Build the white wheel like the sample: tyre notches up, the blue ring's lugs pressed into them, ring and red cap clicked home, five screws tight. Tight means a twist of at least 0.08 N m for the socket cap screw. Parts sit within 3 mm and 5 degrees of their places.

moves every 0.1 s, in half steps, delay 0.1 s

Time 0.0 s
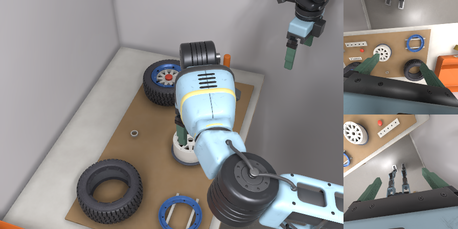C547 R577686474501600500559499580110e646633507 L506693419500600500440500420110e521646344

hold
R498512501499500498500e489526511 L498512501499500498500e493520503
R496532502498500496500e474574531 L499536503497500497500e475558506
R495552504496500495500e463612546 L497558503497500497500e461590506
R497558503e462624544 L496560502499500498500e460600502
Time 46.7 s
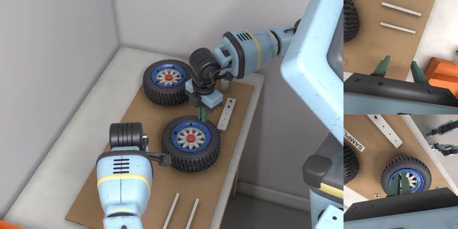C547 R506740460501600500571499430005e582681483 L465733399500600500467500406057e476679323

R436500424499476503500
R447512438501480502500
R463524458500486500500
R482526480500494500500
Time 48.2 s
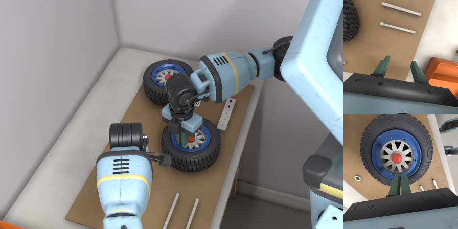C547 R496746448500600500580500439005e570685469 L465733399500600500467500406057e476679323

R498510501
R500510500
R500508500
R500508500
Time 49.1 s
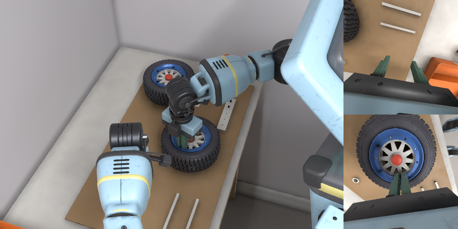C547 R496749448500600500580500439005e570686469 L465733399500600500467500406057e476679323

R500500500500500500509
R500496500
R500492500
R500482500
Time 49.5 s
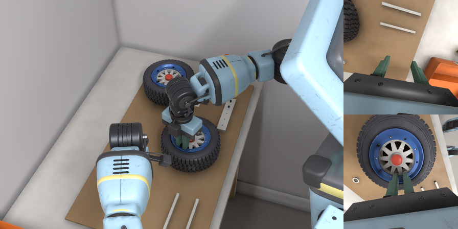C547 R496748448500600500580500440014e570686469 L465733399500600500467500406057e476679323

R503474503500498500500
R513466518500490500500
R526466537500482500500
R541478556500472500500
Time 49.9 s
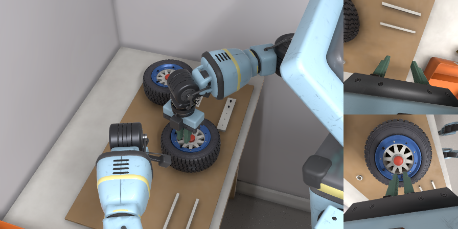C547 R499742452500600500584500445014e573682474 L465733399500600500467500406057e476679323

R552494571500464500500
R558502577500462500500e561492560
R558502579500460500500
R558500579500460500500
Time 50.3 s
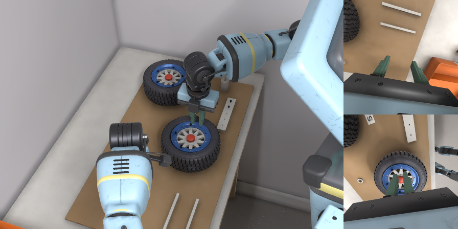C547 R511741468499600500596501472014e586680487 L465733399500600500467500406057e476679323

R558500577499462498500
R557500580499460498500
R556500578500460500500
R557504575502462499500
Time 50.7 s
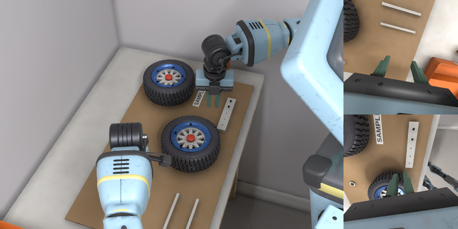C547 R524741486500600499600500502014e600680496 L465733399500600500467500406057e476679323

R554510574502462499500
R547532564500466500500
R537552551500474500500
R524562533502484499500
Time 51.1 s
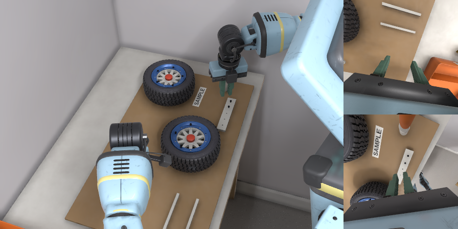C547 R534748500500600499596500527014e611683500 L465733399500600500467500406057e476679323

R509558515500492500500
R503542505500498500500
R501524502
R500510500
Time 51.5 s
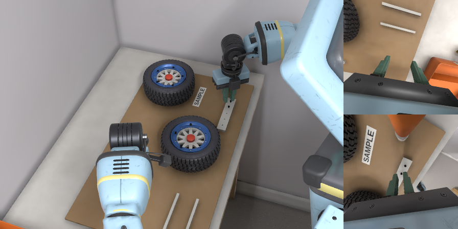C547 R536757502500600500595500530014e612687500 L465733399500600500467500406057e476679323

hold
hold
R499500498
hold
hold
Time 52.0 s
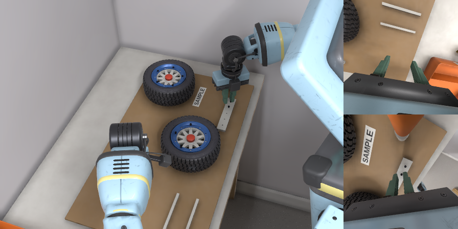C547 R536757502500600500595500530014e612688500 L465733399500600500467500406057e476679323

hold
R500514500
R500526500
R500528500
R500520500
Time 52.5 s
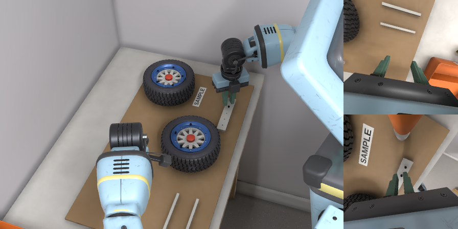C547 R536761501500600500595500530014e611690499 L465733399500600500467500406057e476679323

R500512500
hold
hold
R500500500500500500486
hold
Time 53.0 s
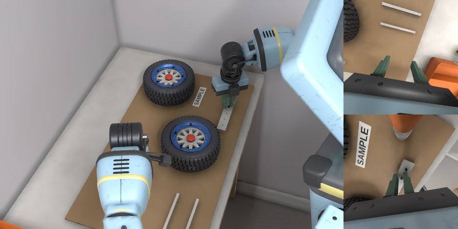C547 R536763501500600500595500530014e611690499 L465733399500600500467500406057e476679323

hold
hold
hold
hold
R500486500
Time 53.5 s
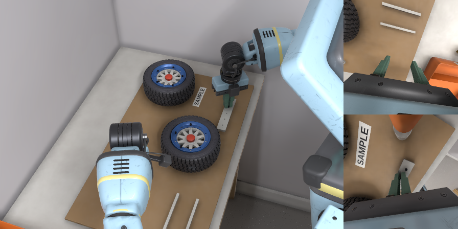C547 R536763501500600500595500530005e611690499 L465733399500600500467500406057e476679323

R500468500
R499442498
R497424493500498500500e503458507
R486418469500494500500
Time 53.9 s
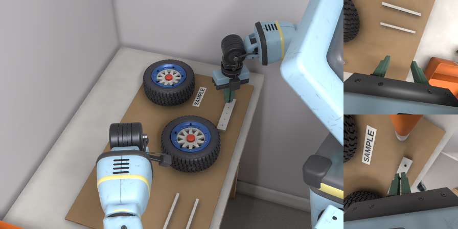C547 R535751501499600500595501530005e612684500 L465733399500600500467500406057e476679323

R474428444499492498500
R460452424499488498500
R452480410500486500500
R452496405500486500500
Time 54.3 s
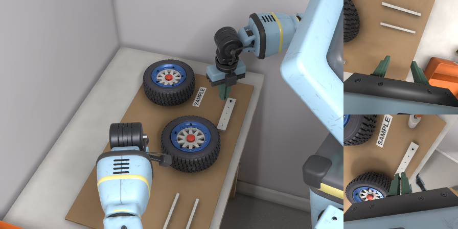C547 R527741485500600500592500538005e603680497 L465733399500600500467500406057e476679323

R451496404500484500500
R451498404500484500500
R452498405498486501500
R452498405498486501500
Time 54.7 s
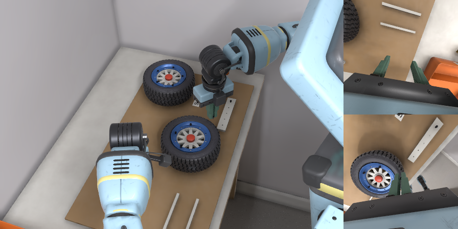C547 R515740461500600500587500550005e589680489 L465733399500600500467500406057e476679323

R454500411500486500500
R465514430500488500500
R476526452501492502500
R487526477
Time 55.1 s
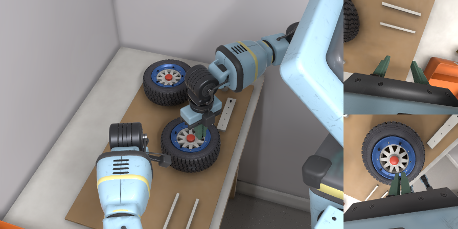C547 R509743448500600500583500556005e579682480 L465733399500600500467500406057e476679323

R497518495
R501510502
hold
R500500500
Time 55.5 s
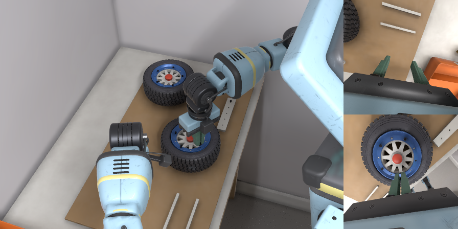C547 R508745447500600500583500556005e578683480 L465733399500600500467500406057e476679323

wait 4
R500504500
R502510499
R502512499
R500510500
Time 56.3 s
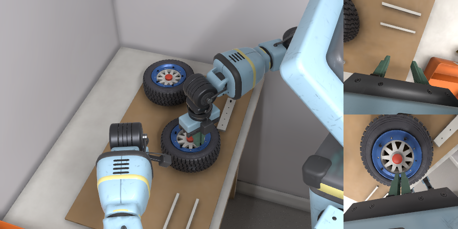C547 R509747447500600500583500556005e578684480 L465733399500600500467500406057e476680323

R500510500
R500510500
R500508500
R500506500
